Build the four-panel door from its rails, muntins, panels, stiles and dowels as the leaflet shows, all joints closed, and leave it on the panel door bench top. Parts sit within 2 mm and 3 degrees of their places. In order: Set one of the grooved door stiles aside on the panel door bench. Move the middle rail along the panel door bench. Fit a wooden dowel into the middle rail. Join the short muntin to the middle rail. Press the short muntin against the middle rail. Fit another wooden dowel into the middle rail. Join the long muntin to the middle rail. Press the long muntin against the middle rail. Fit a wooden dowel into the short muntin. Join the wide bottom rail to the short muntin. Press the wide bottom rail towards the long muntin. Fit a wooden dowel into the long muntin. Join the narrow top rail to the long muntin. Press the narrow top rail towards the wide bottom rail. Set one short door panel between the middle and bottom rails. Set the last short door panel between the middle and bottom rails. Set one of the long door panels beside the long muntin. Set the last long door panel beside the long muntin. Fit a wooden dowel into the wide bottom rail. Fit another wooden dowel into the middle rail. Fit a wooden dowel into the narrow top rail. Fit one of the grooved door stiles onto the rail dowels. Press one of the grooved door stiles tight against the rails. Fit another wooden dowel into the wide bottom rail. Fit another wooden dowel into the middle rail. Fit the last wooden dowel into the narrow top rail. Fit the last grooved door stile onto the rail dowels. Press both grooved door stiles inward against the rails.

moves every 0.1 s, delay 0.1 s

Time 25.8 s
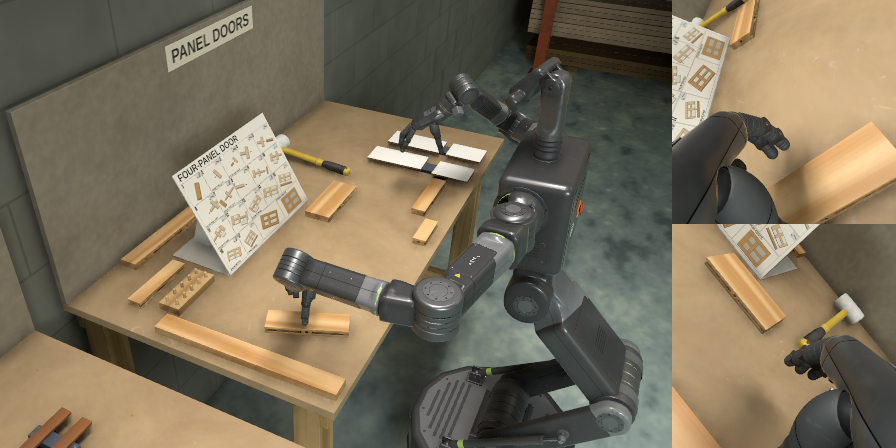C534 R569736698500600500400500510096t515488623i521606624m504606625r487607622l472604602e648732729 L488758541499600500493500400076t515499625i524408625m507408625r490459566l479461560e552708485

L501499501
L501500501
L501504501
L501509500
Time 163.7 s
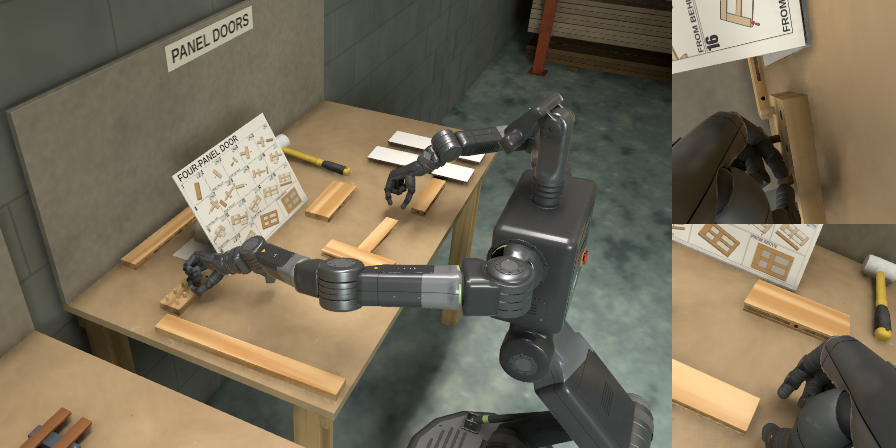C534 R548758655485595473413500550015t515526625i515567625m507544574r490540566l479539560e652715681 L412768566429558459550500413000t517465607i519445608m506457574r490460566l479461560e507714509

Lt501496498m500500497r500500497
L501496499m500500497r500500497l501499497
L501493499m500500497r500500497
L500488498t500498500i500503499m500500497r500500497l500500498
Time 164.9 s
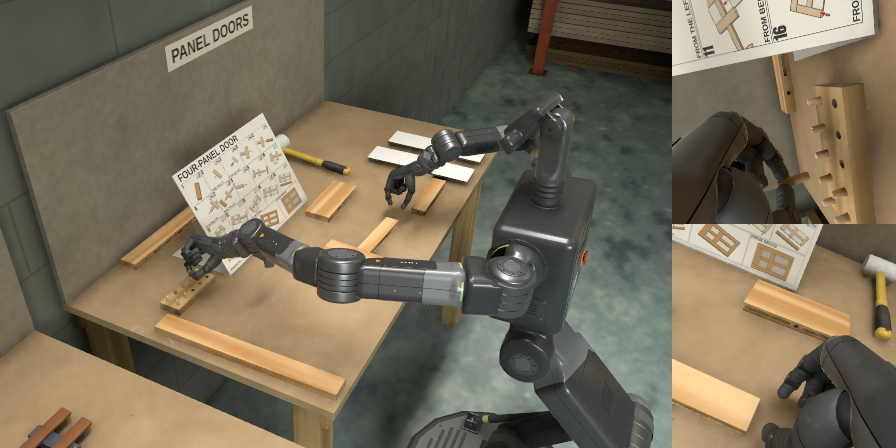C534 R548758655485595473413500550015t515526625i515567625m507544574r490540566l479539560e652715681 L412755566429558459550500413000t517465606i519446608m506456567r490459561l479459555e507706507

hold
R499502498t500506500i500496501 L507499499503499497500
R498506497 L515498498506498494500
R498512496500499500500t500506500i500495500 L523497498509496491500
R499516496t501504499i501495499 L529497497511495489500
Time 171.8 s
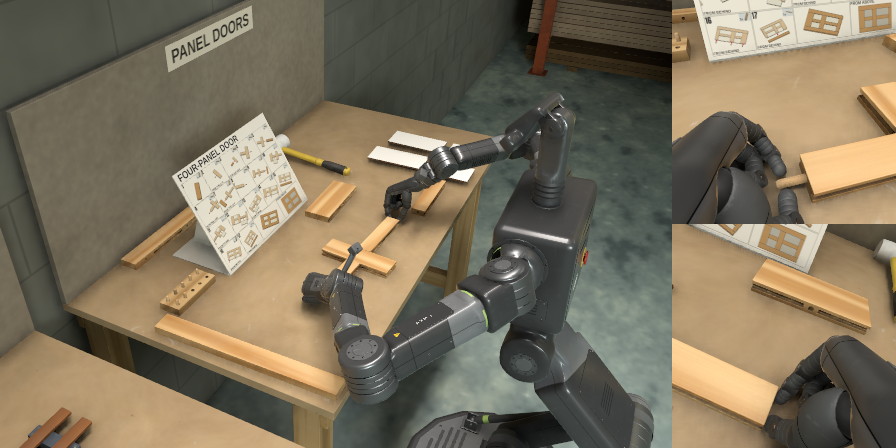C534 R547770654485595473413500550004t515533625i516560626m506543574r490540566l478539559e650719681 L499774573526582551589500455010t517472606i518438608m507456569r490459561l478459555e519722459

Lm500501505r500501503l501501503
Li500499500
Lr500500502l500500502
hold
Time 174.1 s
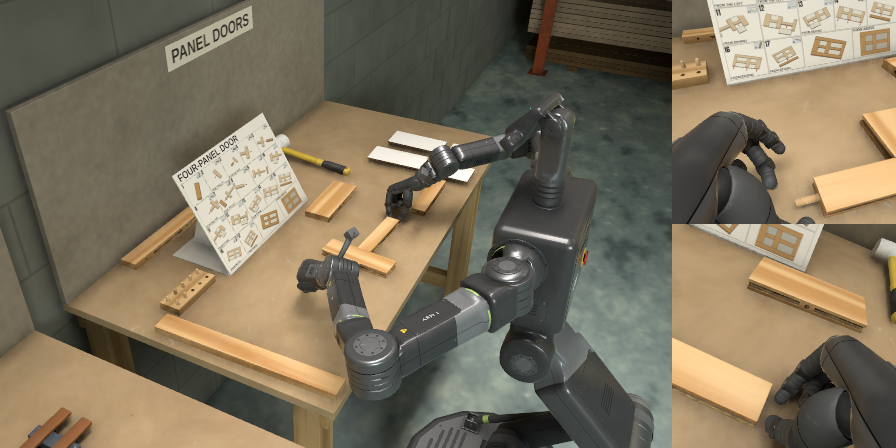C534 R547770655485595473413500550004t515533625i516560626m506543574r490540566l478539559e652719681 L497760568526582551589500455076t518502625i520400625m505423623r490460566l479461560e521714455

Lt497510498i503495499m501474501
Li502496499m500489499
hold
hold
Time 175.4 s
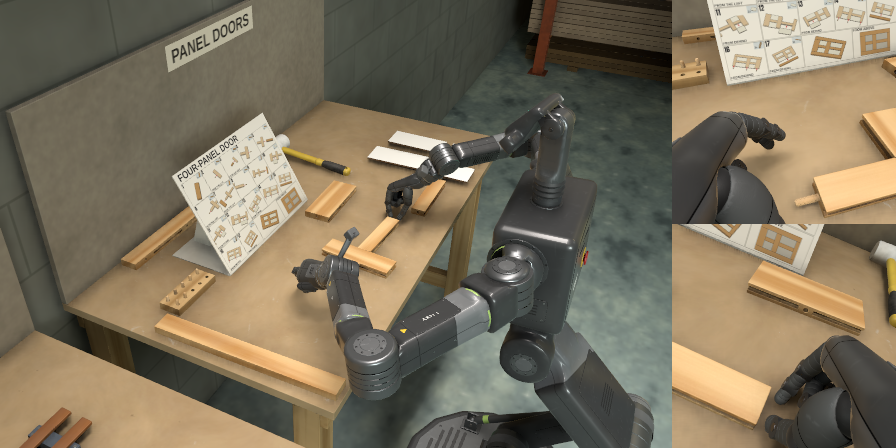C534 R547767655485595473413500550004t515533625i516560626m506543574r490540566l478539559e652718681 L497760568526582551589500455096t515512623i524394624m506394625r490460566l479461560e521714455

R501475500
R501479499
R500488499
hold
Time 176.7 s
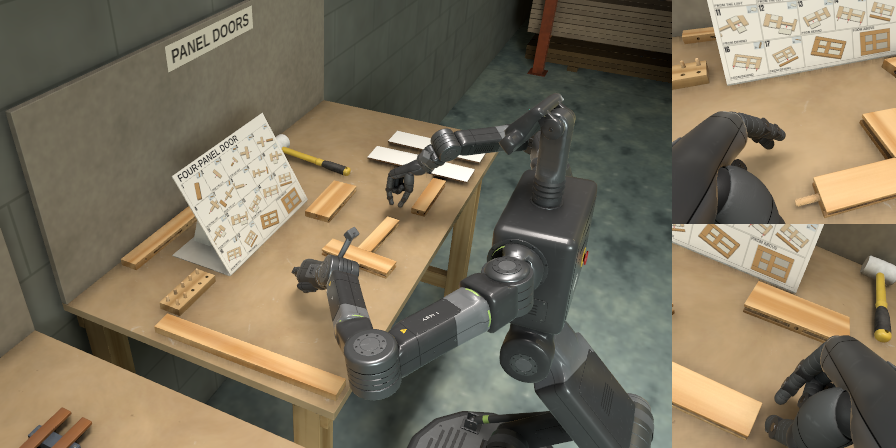C534 R547757655485595473413500550004t515533625i516560626m506543574r490540566l478539559e652716681 L497760568526582551589500455096t515512623i524394624m506394625r490460566l479461560e521714455

B500480500
B500469501
B500460501
B501451501
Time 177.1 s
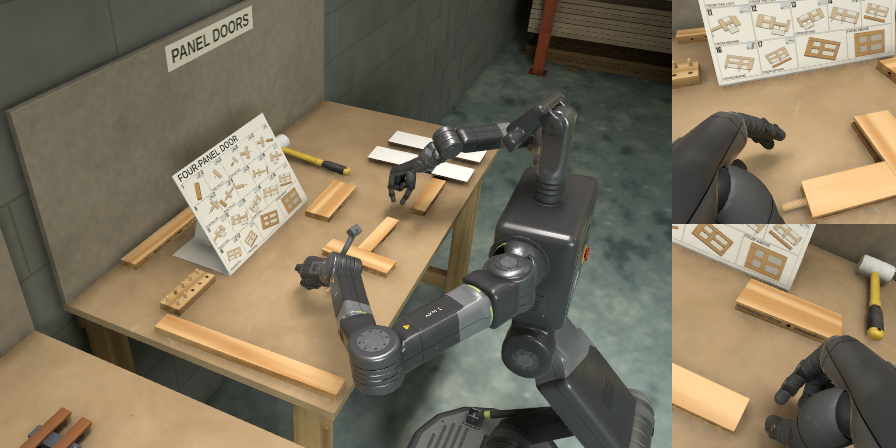C534 R550757660485595473413500550004t515533625i516560626m506543574r490540566l478539559e655716687 L499761574526582552589500455096t515512623i524394624m506394625r490460566l479461560e524714461

B501444500
B501439500
B500437501
B500434501
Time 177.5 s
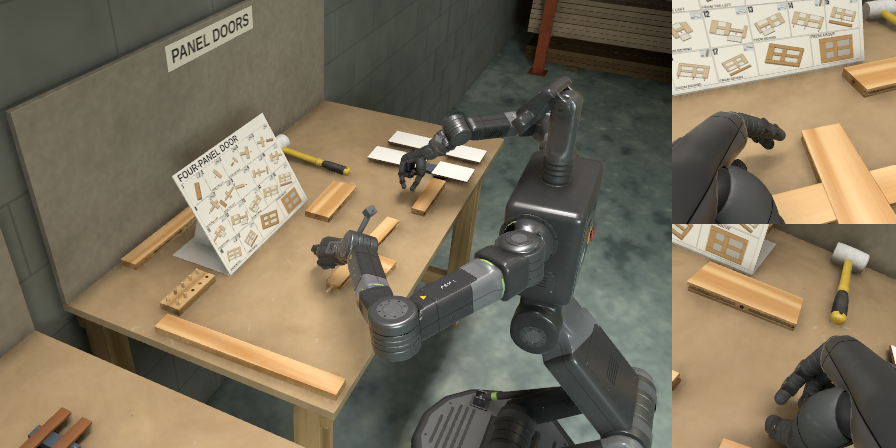C534 R560757681485595473413500550004t515533625i516560626m506543574r490540566l478539559e664716707 L509760594526582551589500455096t515512623i524394624m506394625r490460566l479461560e533714481

B500435501
B501436501
B501439501
B501445500
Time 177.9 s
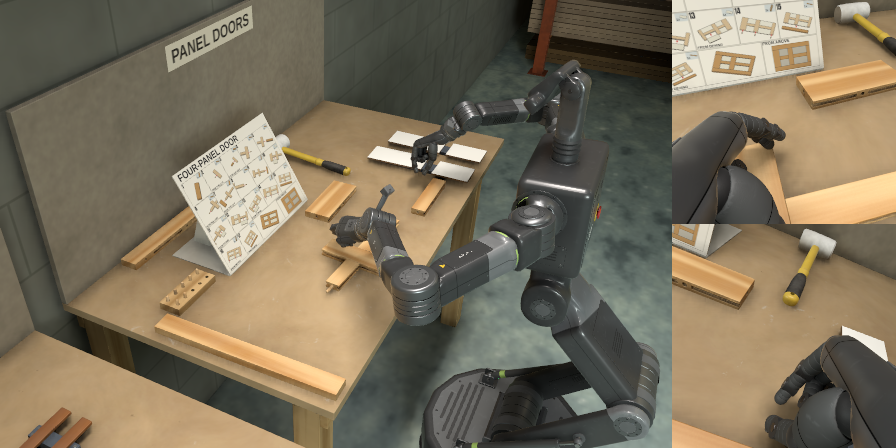C534 R572757708485595472413500549004t515533625i516560626m506543574r490540566l478539559e678716737 L522760621526582551589500455096t515512623i524394624m506394625r490460566l479461560e548714510

B500453500
B500462501
B500471501
B500482500
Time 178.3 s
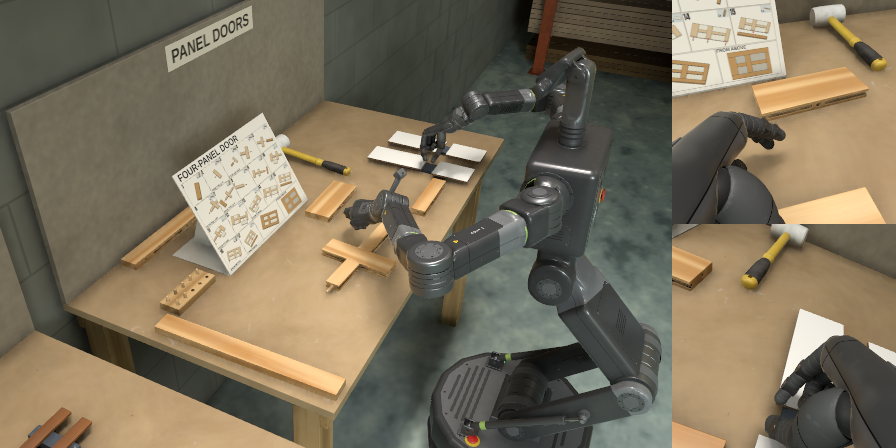C534 R580757725485595472413500549004t515533625i516560626m506543574r490540566l478539559e684716753 L530760638526582551590500455096t515512623i524394624m506394625r490460566l479461560e556714525

B500492500
hold
hold
L500499499
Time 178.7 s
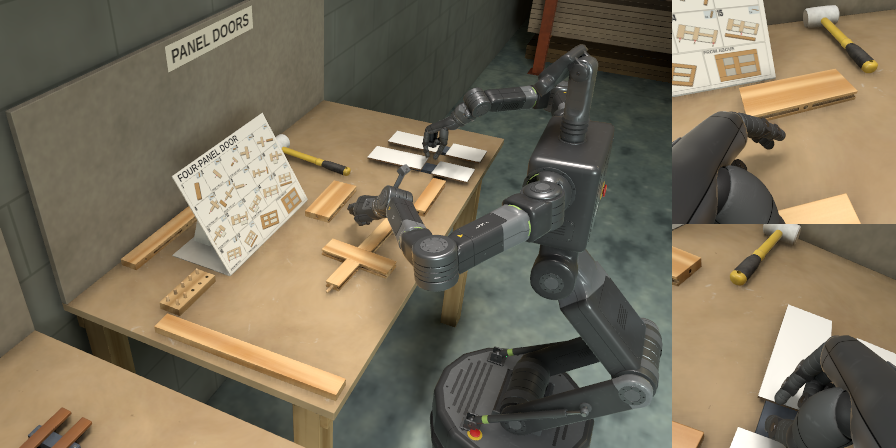C534 R581757728485595473413500549004t515533625i516560626m506543574r490540566l478539559e685716754 L531760640526582551590500456096t515512623i524394624m506394625r490460566l479461560e556714527

hold
hold
hold
hold
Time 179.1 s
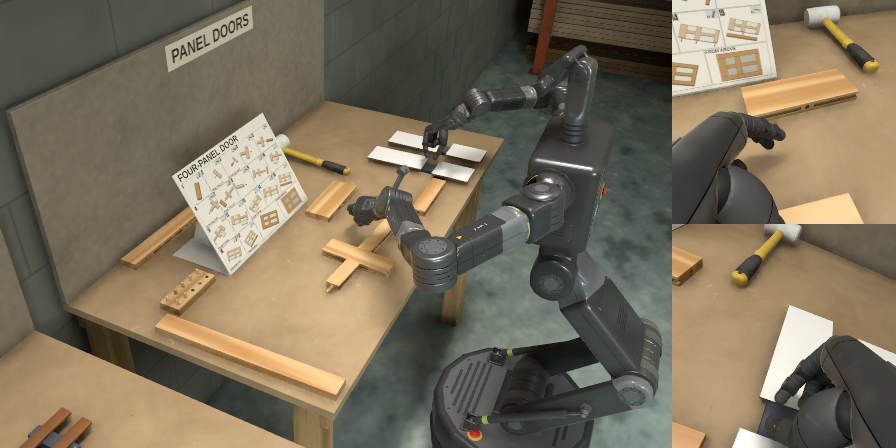C534 R581757728485595472413500549004t515533625i516560626m506543574r490540566l478539559e685716754 L531760640526582551590500455096t515512623i524394624m506394625r490460566l479461560e556714527

hold
hold
hold
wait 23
L495495508497500502500t500497501i500504501m500504500
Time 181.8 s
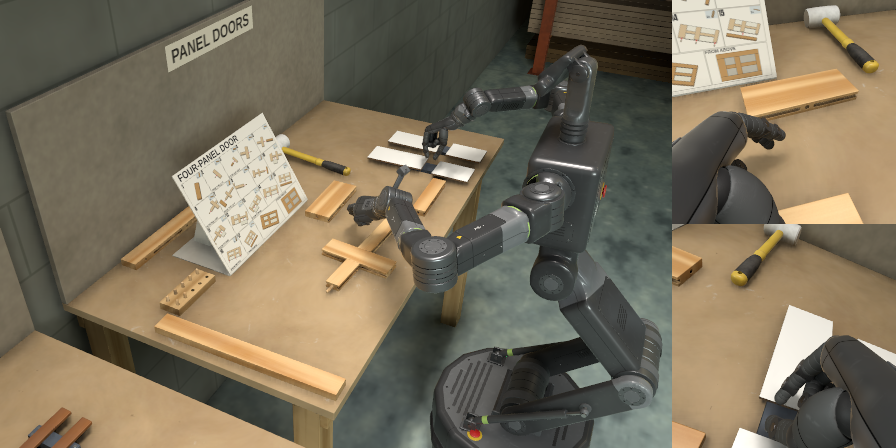C534 R581757728485595473413500549004t515533625i516560626m506543574r490540566l478539559e685716754 L531760640526582551590500455096t515512623i524394624m506394625r490460566l479461560e556714527

L489491518493500503500
L482488530490500505500t500497501
L477490537487499507500
L474491542485499508500
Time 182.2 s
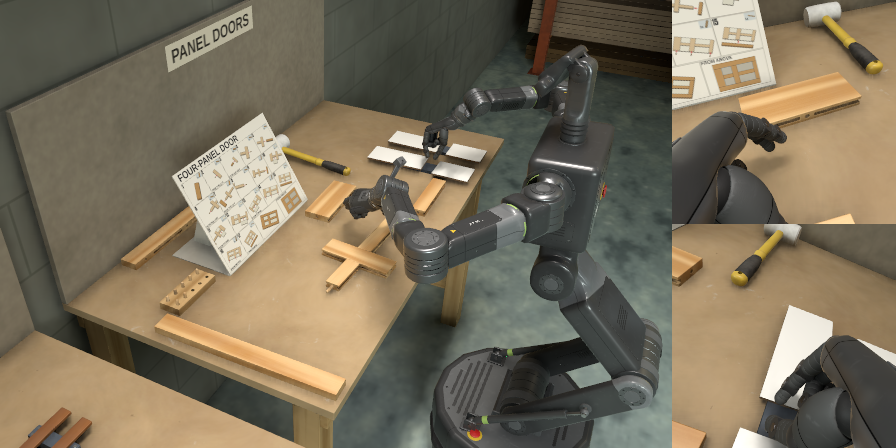C534 R581757728485595473413500549004t515533625i516560626m506543574r490540566l478539559e685716754 L527758646523587545590499456096t515510624i524398625m506397625r490460566l479461560e551713536

L473494543484499508500e481484565
L473497544484499509500e486483569
L473499544484499509500e493485569
L474502543485499509500e499489569
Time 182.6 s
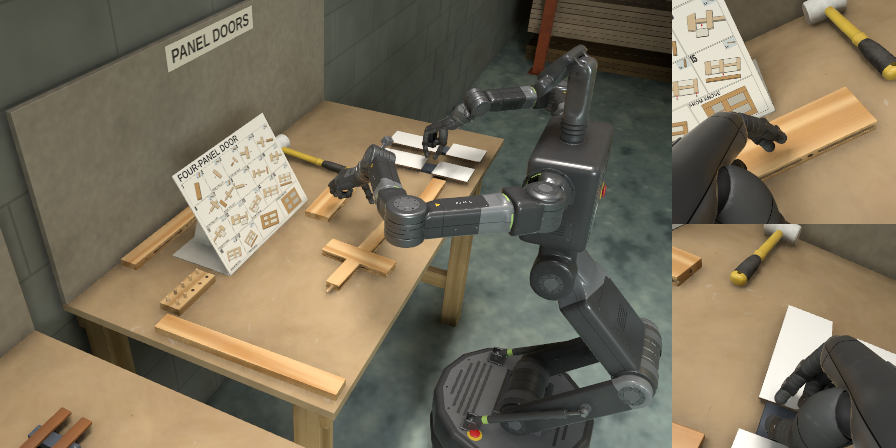C534 R581757728485595473413500549004t515533625i516560626m506543574r490540566l478539559e685716754 L515756663513596524590499456096t515509624i524398625m506398625r490460566l479461560e542707562

L475503540486499508500
L480506532488499507500
L484504524491499506500
L491503512
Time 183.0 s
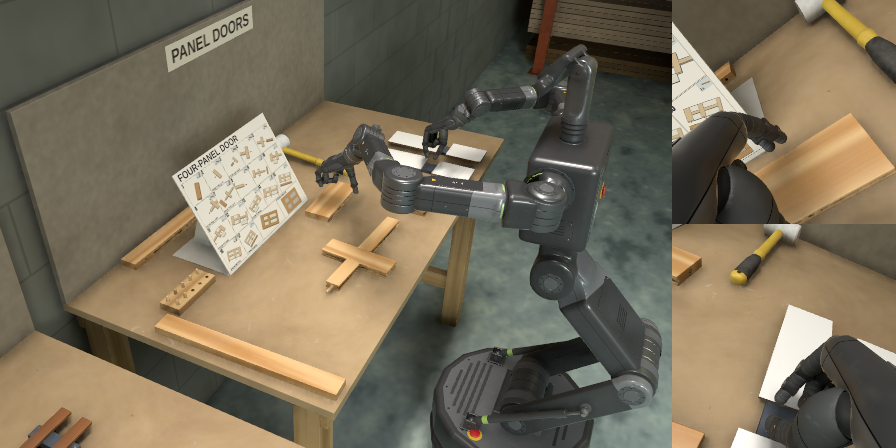C534 R581757728485595472413500549004t515533625i516560626m506543574r490540566l478539559e685716754 L505758679503600504590499457096t515509624i524398625m506398625r490460566l479461560e543704588

L496501503499500502500
hold
hold
hold
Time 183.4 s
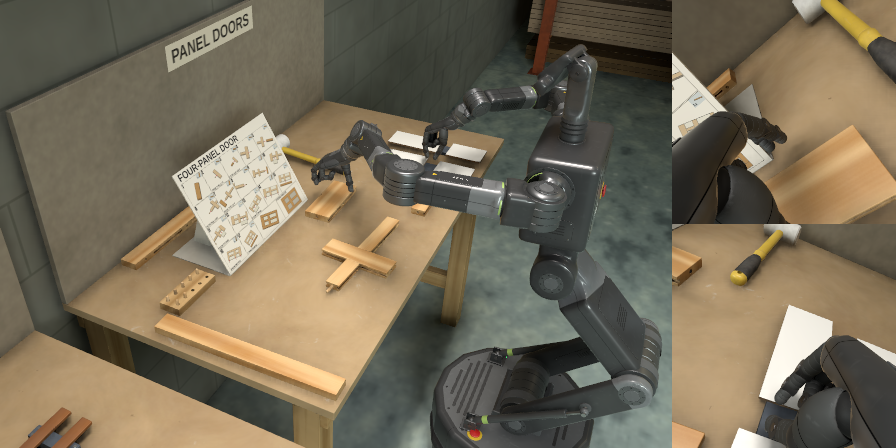C534 R581757728485595472413500549004t515533625i516560626m506543574r490540566l478539559e685716754 L502759682500600500591500458096t515509624i524398625m506398625r490460566l479461560e545704595

L501504499
L502508498
L502513498
L501515498
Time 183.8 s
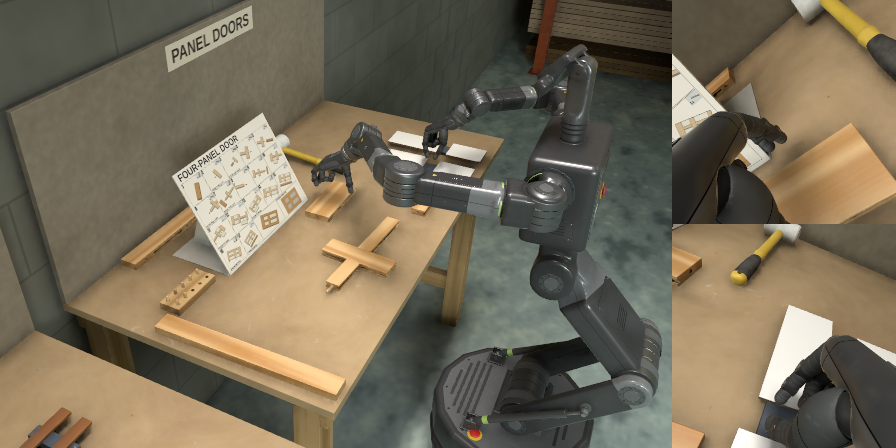C534 R581757728485595472413500549004t515533625i516560626m506543574r490540566l478539559e685716754 L502761682500600500591500458096t515509624i524398625m506398625r490460566l479461560e544706594

L500517498
L500515498
L501512499
L501509499
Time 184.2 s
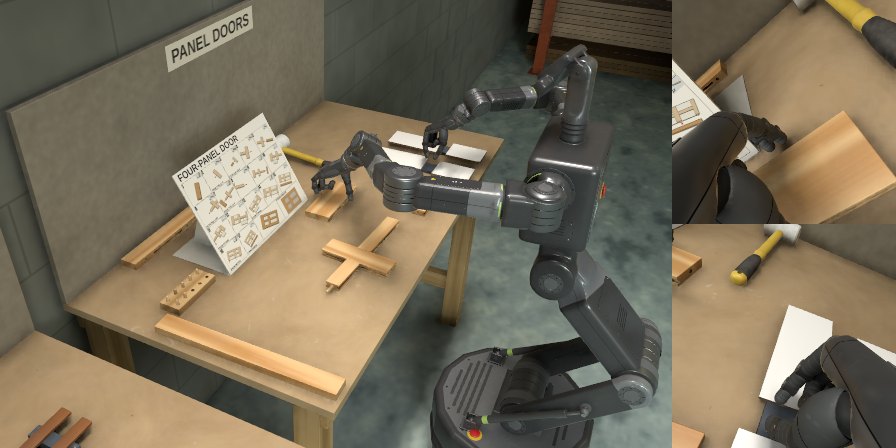C534 R581757728485595472413500549004t515533625i516560626m506543574r490540566l478539559e685716754 L502768682500600500591500458096t515509624i524398625m506398625r490460566l479461560e544710594

hold
hold
hold
Lt500493500i500507500m500506500
Lt500487500i500513500m500512500
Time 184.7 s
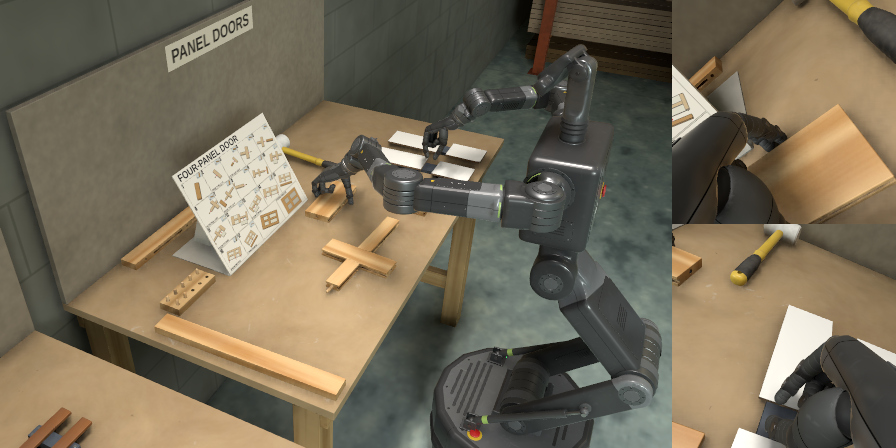C534 R581757728485595472413500549004t515533625i516560626m506543574r490540566l478539559e685716754 L502770682500600500591500458096t515509624i524398625m506398625r490460566l479461560e545711595

Lt500488500i500512500m500512500
Lt500489500i500506500m500512500
Lt500492501m500502500l500500499
Lt501479501i499509501m500507500r500499498l501500498
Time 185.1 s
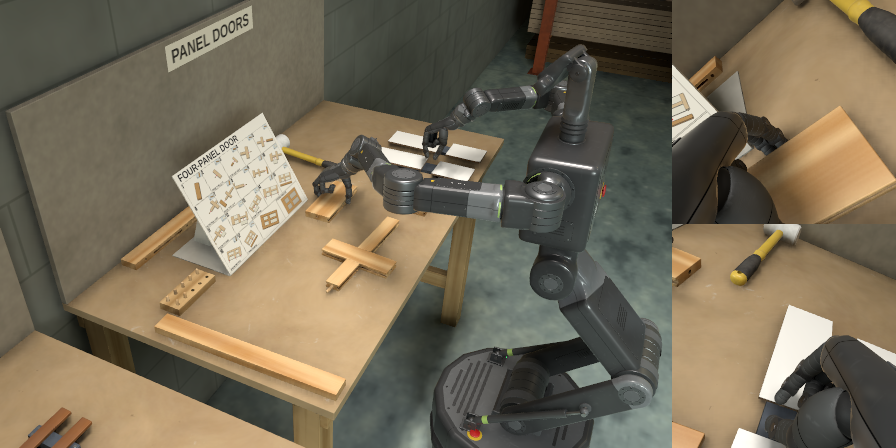C534 R581757728485595472413500549004t515533625i516560626m506543574r490540566l478539559e685716754 L502770682500600500591500458076t515499624i524408625m506408625r490460566l479461560e545711595

Lt502466498i499516501m500513499r500500497l501500497
Lt502466497i499517500m500515498
L500496499t501466496i499520500m500518498r500500497l501500497
L500491499r500500497
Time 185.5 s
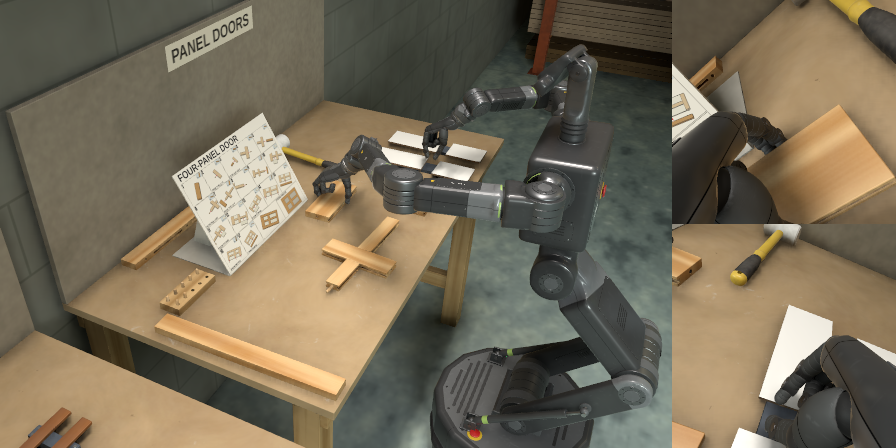C534 R581757728485595472413500549004t515533625i516560626m506543574r490540566l478539559e685716754 L502770682500600500591500458074t516496625i524408625m506408625r490460563l479461557e545711595

L501483499l500500498e500489499
L501477498r500500497l500500498e499485501
L501473498
L501472499t502466496r500499497l500499498
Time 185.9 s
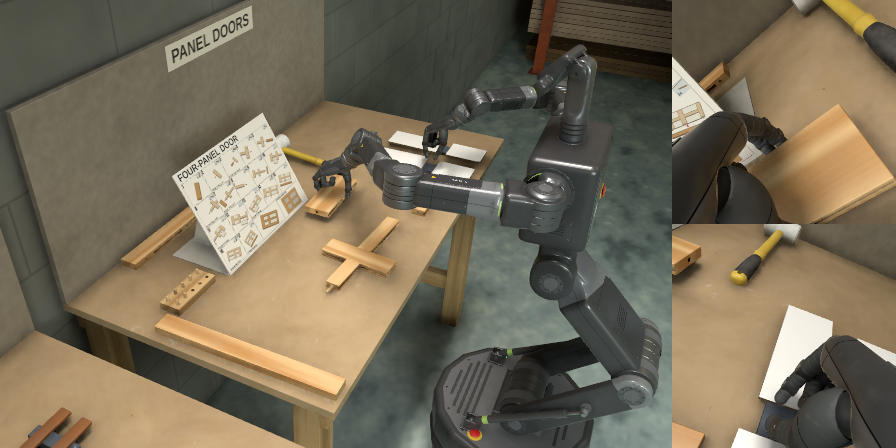C534 R581757728485595472413500549004t515533625i516560626m506543574r490540566l478539559e685716754 L502763682500600500591500458074t515496625i524408625m506408625r491460559l479461554e544707594

L500474499
L500480499
L500486499r499499499l500499499
L501493499
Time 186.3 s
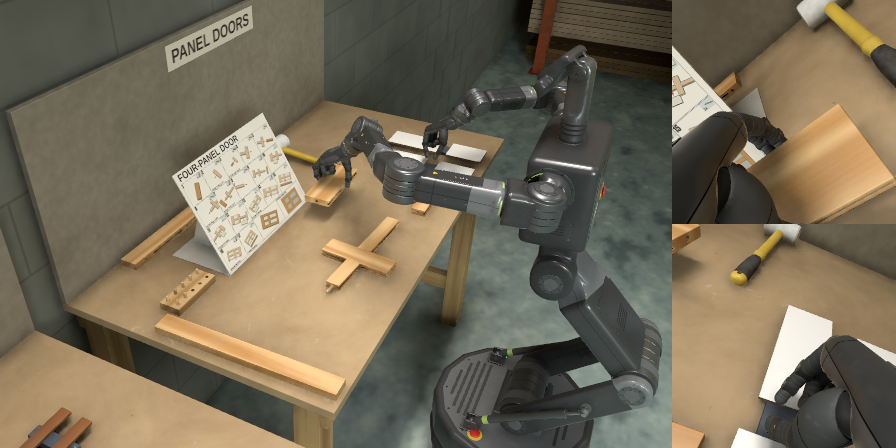C534 R581757728485595472413500549004t515533625i516560626m506543574r490540566l478539559e685716754 L502754682500600500591500458074t515496625i524408625m506408625r491459557l479460552e544703594

hold
Lr500498499l500499499
hold
hold
hold
L501498498
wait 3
R496498488 L500498487500496500500
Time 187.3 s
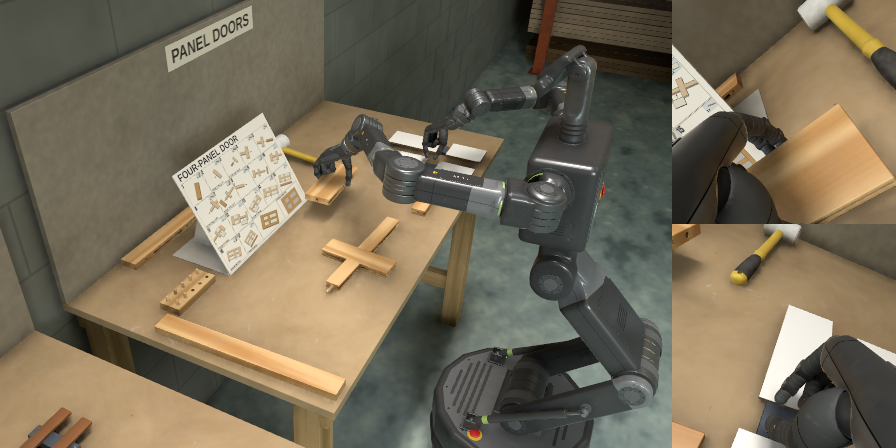C534 R581757728485595472413500549004t515533625i516560626m506543574r490540566l478539559e685716754 L502754682500600500591500458074t515496625i524408625m506408625r490457556l478458551e544702594

R490498477 L500498474500492500500
R483497463 L499498460500487500500
R479496455 L499498452500483500500e495494468
R477496450 L499497447500481500500t503466496e496493466
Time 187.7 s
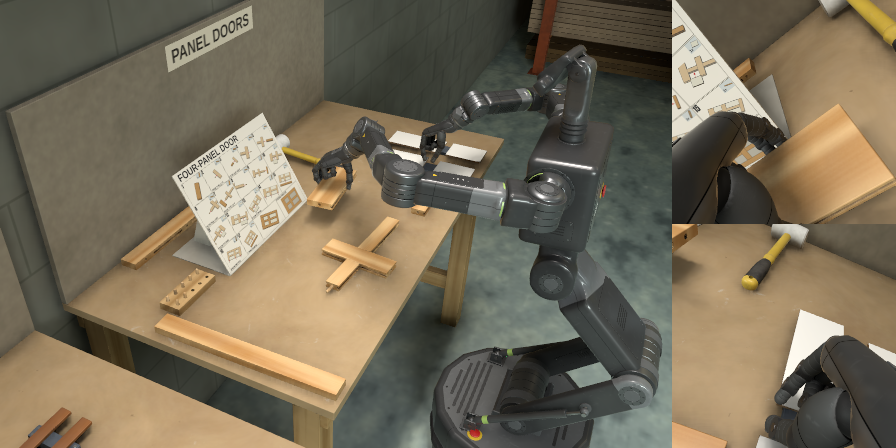C534 R578757720485595472413500549004t515533625i516560626m506543574r490540566l478539559e678719755 L502754673500600500594500467074t515496625i524408625m506408625r490457556l478458551e543701586

R477497449 L499497446500481500500e498493464
R477499448500501500500 L500499444499481499500e499497465
R476498449 L500498445499481499500e501497465
R476499449 L499498444499480499500e502499466
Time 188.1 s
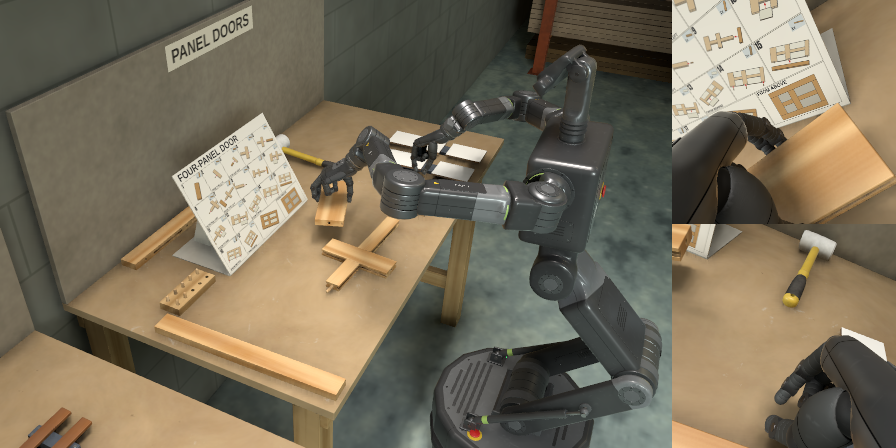C534 R567756697485595472413501550004t515533625i516560626m506543574r490540566l478539559e650726751 L502753649500600500600500497074t516496625i524408625m506408625r490457556l478458551e542699568

R476498449 L499497445500480500500e504498465
R477501449501500500500 L500499445499480500500e505500467
R477501450 L500498445499481500500e507498466
R478505451 L500499445499481499500
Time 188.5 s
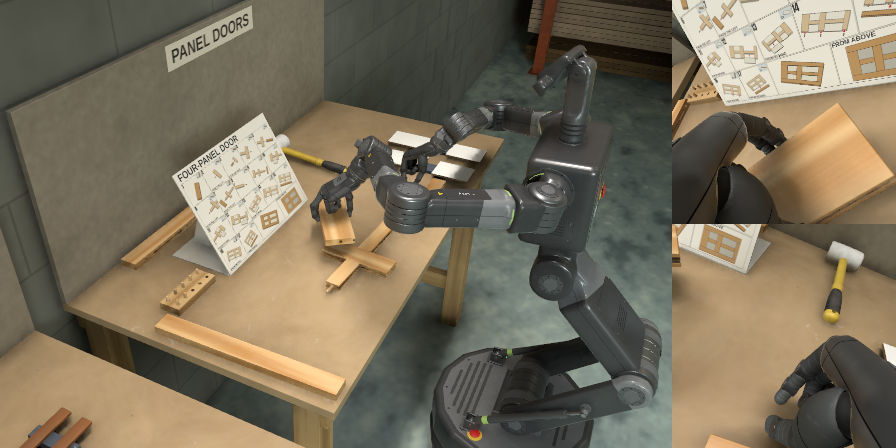C534 R559756679485595473413500550004t515533625i516560626m507543574r490540566l478539559e632729743 L502753629500600501598500521074t516496625i524408625m506408625r490457556l478458551e544699557

R479508453e459506465 L499498446500480499500
R483512461e469506470 L500498447500480500500
R487515471e479508476 L500498447499481500500
R493518484e491511485 L501498447499481500500
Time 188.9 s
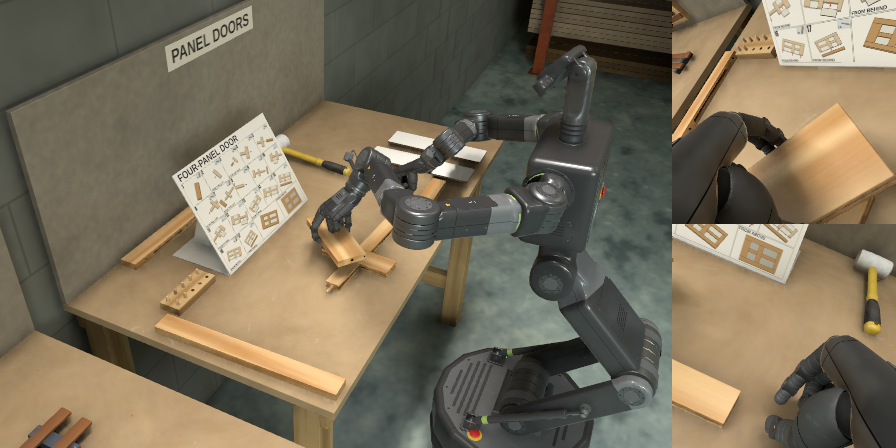C534 R549761658485595474413500550004t515533625i516560626m506543574r490540566l478539559e614732726 L502753604500600501586500550074t516496625i524408625m506408625r490457556l478458551e549699540

R498519493e499511493 L500497447499481500500
R501517499e503509498 L500498447499481500500
R501512500e502507499 L500499448499481499500
R501506500e501504499 L500500448500481500500
